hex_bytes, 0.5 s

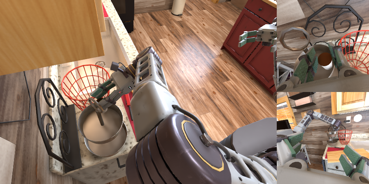R 498 371 534, -81 7 -58, -50 41 76, 112. L -124 482 316, -76 47 -44, -50 0 87, 42. Camera 742, 3 81 59, 100 -4 0

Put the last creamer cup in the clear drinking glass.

8007F68048008008000028768344FF5717F9944AAC
